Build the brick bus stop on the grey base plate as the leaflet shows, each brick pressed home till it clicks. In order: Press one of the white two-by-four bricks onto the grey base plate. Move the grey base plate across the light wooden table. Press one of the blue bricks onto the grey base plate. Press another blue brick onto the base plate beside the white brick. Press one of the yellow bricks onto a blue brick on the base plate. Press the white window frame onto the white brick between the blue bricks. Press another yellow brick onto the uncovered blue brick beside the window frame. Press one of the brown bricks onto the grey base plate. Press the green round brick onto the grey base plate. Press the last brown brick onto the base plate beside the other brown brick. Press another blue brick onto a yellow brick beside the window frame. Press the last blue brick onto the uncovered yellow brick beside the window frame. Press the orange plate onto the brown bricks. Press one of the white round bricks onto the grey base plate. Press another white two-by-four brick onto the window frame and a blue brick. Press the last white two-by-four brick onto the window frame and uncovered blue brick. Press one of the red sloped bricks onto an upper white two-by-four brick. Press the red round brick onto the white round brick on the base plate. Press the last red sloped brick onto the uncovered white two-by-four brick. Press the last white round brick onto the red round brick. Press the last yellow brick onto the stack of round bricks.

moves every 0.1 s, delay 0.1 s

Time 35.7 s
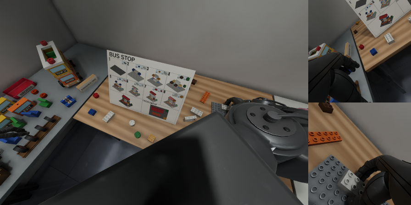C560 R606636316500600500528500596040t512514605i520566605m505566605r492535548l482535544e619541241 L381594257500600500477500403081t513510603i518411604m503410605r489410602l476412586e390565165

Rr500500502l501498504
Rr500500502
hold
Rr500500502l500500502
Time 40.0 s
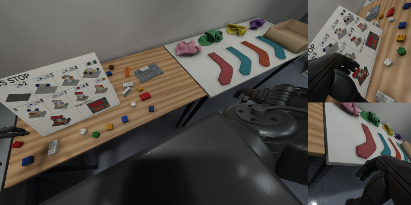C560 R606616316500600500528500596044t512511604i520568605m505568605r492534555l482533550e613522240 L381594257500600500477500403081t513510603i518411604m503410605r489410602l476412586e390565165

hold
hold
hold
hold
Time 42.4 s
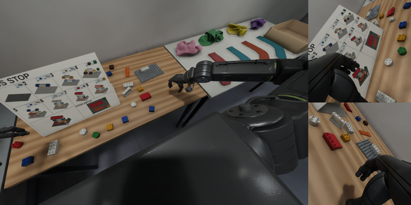C560 R526620338500600500423500564044t512511604i520568605m505568605r492534555l482533550e611550295 L381594257500600500477500403081t513510603i518411604m503410605r489410602l476412586e390565164

R442501467500474500500
R442502466500474500500e470541530
R442502465500473501500e464538531
R442501465500473501500e458538531
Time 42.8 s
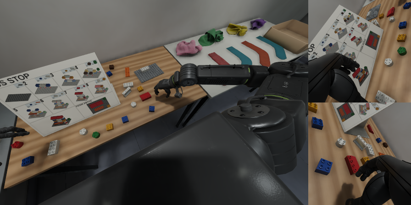C560 R508621328501600500408501539044t512511604i520568605m505568605r492534555l482533550e603564305 L381594257500600500477500403081t513510603i518411604m503410605r489410602l476412586e390565164

R442501465500473501500
R443502465500473501500
R443502466500474501500
R443502466500474500500
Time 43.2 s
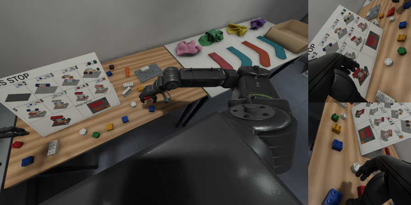C560 R489622317500600500401500510044t512511604i520568605m505568605r492534555l482533550e589576314 L381594257500600500477500403081t513510603i518411604m503410605r489410602l476412586e390565164

R442501465500474500500
R443502465500473501500
R445504467500474501500
R450507470500476501500
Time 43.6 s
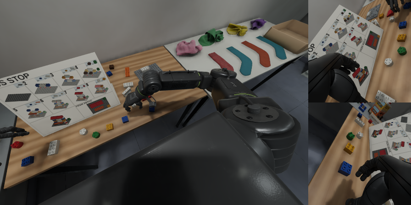C560 R471623306501600500402501482044t512511604i520568605m505568605r492534555l482533550e569585321 L382594257500600500477500403081t513510603i518411604m503410605r489410602l476412586e390565164

R462512476500482501500
R475516484500487501500
R487514491
R495508496
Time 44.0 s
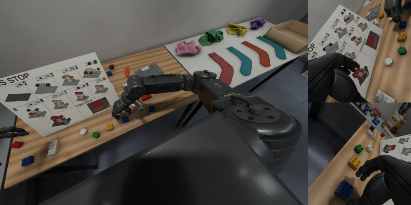C560 R460626300500600500407500464044t512511604i520568605m505568605r492534555l482533550e554589323 L382594257501600500477500403081t513510603i518411604m503410605r489410602l476412586e391565164

hold
hold
hold
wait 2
R502499499
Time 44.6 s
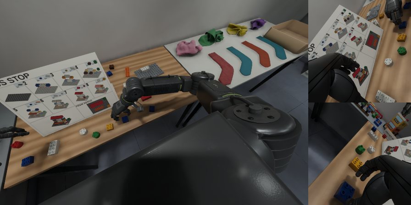C560 R458628299500600500408500461044t512511604i520568605m505568605r492534555l482533550e552591323 L382594257501600500477500403081t513510603i518411604m503410605r489410602l476412586e390565164

hold
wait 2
R502509500
R502518500
R502524499
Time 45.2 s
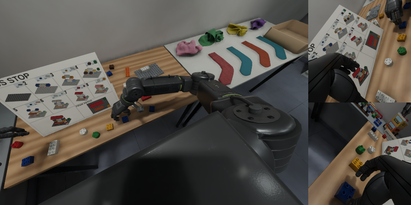C560 R458628299500600500408500461044t512511604i520568605m505568605r492534555l482533550e552591323 L382594257501600500477500403081t513510603i518411604m503410605r489410602l476412586e390565164

R502524499
R501518499
hold
R501504500
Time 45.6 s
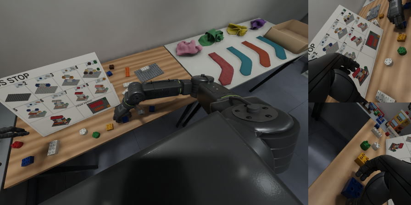C560 R459636299500600500408500461044t512511604i520568605m505568605r492534555l482533550e553594321 L382594257501600500477500403081t513510603i518411604m503410605r489410602l476412586e390565164

hold
hold
hold
Rt500506500i500494500m500494500
Rt500511500i500489500m500489500
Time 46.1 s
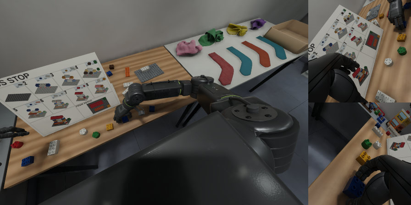C560 R459637299500600500408500461044t512511604i520568605m505568605r492534555l482533550e553594320 L382594257501600500477500403081t513510603i518411604m503410605r489410602l476412586e390565164

Rt500512500i500488500m500488500
Rt500503500i500497500m500498500
Rt501507498i500498499m500498498l500500499
Rt502518495i499494498m499494497r500500498l500500498
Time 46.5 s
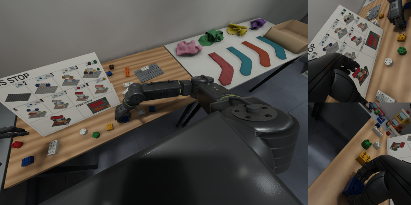C560 R459637299500600500408500461029t512517605i520559606m506560606r492534555l482533550e553594320 L382594257501600500477500403081t513510603i518411604m503410605r489410602l476412586e390565164

Rt502525492i499488497m499489496l501500498
Rt502523493r500500498l501500498
R502494501500501500500t502523492i498486496m500487495r500500498l501501498
R503484503t502524492m500487496r500500498e501490506
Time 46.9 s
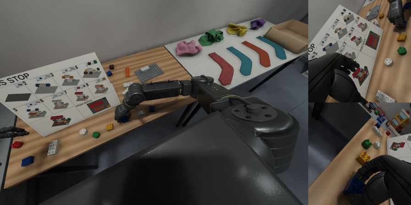C560 R459637299500600500408500461026t513520604i520559605m505559605r492534553l483533548e553594320 L382594257501600500477500403081t513510603i518411604m503410605r489410602l476412586e390565164

R508476511500506500500r500500498l500500498
R515474522501512500500
R523477534500518500500r500500498l500500498
R528483543500522500500
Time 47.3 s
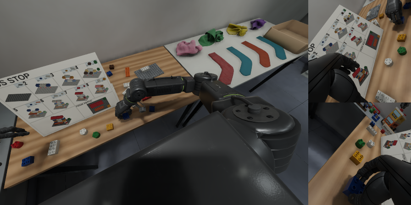C560 R461630303500600500405500468026t512520604i519559605m506559605r492534551l482533546e555591322 L382594257501600500477500403081t513510603i518411604m503410605r489410602l476412586e391565164

R529488550500524500500
R526492554500525500500r500501498l500501499
R521494557500526500500
R515497558500526500500
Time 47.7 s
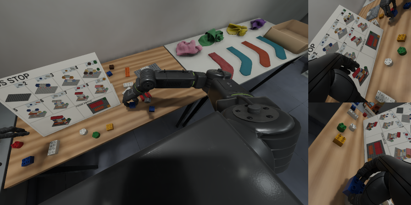C560 R469627318500600500400500494026t512520604i519559605m506559605r492535549l482534544e566586322 L382594257501600500477500403081t513510603i518411604m503410605r489410602l476412586e390565164

R509498560501526500500
R504499561501526500500r500501499l500501499
R501499561501526500500
R499499561501526500500
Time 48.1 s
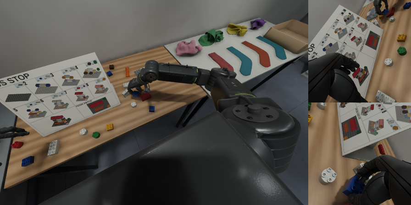C560 R472626338500600500402500522026t512520604i519559605m506559605r492535548l482535543e569585322 L382594257501600500477500403081t513510603i518411604m503410605r489410602l476412586e390565164

R499499561501526500500
R499499561501526500500
R499499561501526500500e477497508
R499499561501526500500e474496509
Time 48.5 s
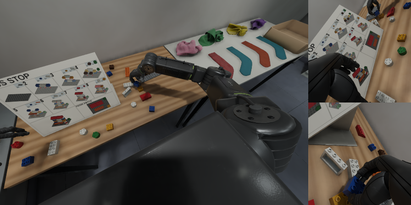C560 R471626357500600499412500548026t512520604i519559605m506559605r492536547l482535543e564585323 L382594257500600500477500403081t513510603i518411604m503410605r489410602l476412586e390565164

R499499562501526500500
R499500561501526500500
R498502559501525500500
R498506555501524500500
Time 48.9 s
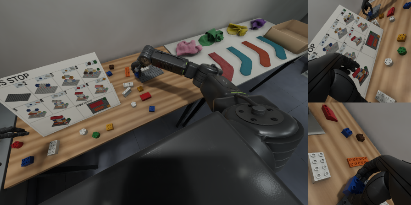C560 R471626377500600499429501571026t512520604i519559605m506559605r492536547l482535543e556583326 L382594257500600500477500403081t513510603i518411604m503410605r489410602l476412586e390565164

R498511545501520500500
R499517531501515500500
R500517517501509499500
hold
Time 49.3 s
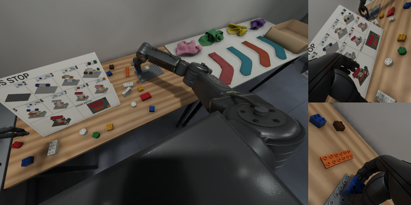C560 R470629390500600499445501583026t512520604i519559605m506559605r492536547l482535543e545583327 L382594256500600500477500403081t513510603i518411604m503410605r489410602l476412586e391565164

R500506502501502500500
hold
hold
hold
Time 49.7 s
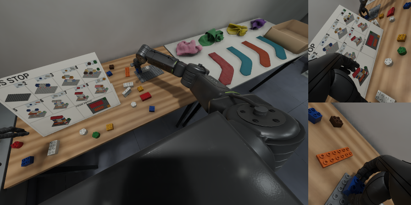C560 R470632392500600500448500586026t512520604i519559605m506559605r492536547l482535543e543584327 L382594256501600500477500403081t513510603i518411604m503410605r489410602l476412586e391566164

hold
R503501500
R505503501501499501500
R505504501
R504504501500499501500
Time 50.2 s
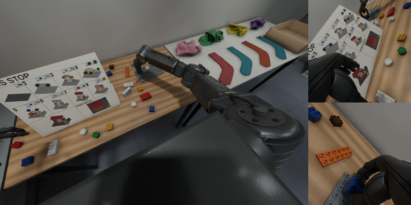C560 R471633392500600500448500585026t512520604i519559605m506559605r492536547l482535543e543584327 L382594256501600500477500403081t513510603i518411604m503410605r489410602l476412586e391566164

hold
R502502500
R501501500
R501502500
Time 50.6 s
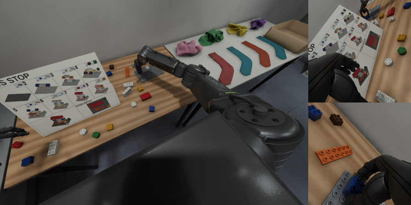C560 R471634392499600500447500585026t512520604i519559605m506559605r492536547l482535543e544584326 L382594256501600500477500403081t513510603i518411604m503410605r489410602l476412586e391565164

R501503500
R501505499
R501504499
hold
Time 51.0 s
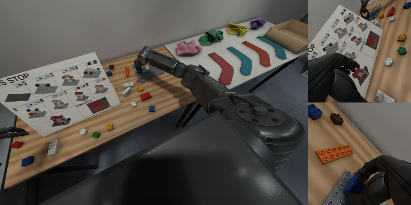C560 R471635392499600500447500585026t512520604i519559605m505559605r492536547l482535543e543585326 L382594257501600500477500403081t513510603i518411604m503410605r489410602l476412586e391566164

hold
R501506499
R501508499
hold
hold
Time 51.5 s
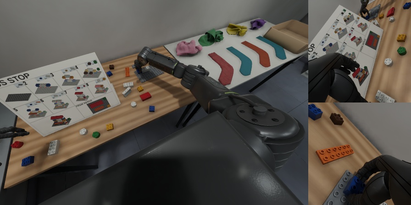C560 R471635393499600500447499585026t512520604i519558605m505558605r492536547l482535543e543585327 L382594257501600500477500403081t513510603i518411604m503410605r489410602l476412586e390566164

hold
hold
hold
R502508499t503531488i499485496m499485494
R502509499t503532487i499484495
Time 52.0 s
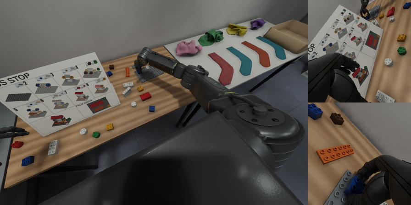C560 R471635393499600500447499585026t512520604i519558605m506558605r492536547l482535543e543585327 L382594257501600500477500403081t513510603i518411604m503410605r489410602l476412586e390565165

R502509500
hold
hold
hold
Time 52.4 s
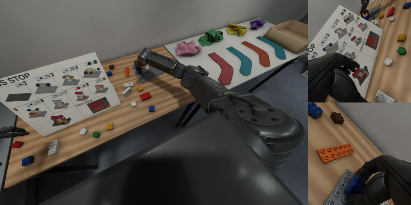C560 R471636393499600500447499585025t512520604i520558605m505558605r492536547l482535543e542585327 L381594257500600500477500403081t513510603i518411604m503410605r489410602l476412586e390565165

R502508499
R502510499
hold
hold
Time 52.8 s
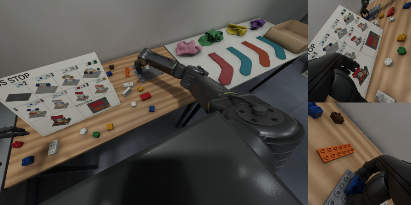C560 R471636393499600501447499585025t512520604i520558605m505558604r492536547l482535543e542586327 L381594257501600500477500403081t513510603i518411604m503410605r489410602l476412586e390565165

hold
R501504499t501517495i499492498m500492497
R501500500t501500500i500500501m500499500
R501499500t500499500i500501500m500501500
Rt500499500i500502500m500502500
Rt500499500i500503500m500502500
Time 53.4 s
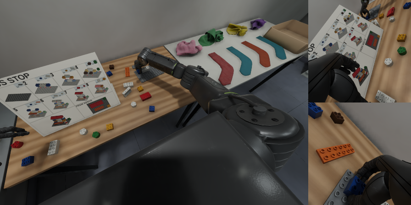C560 R471636393499600500447499585029t512517604i520558605m505559605r492536547l482535543e542585326 L381594257501600500477500403081t513510603i518411604m503410605r489410602l476412586e390565164

R502498498t500498500i500503500m500503500
R502489497t500492499i500509500m500508500r500500501l500498502
R503479494500498500500t501493500i500509500m500506500r500498505l500499502
R507471480500492500500t501496500i500504500l500498505e526491503
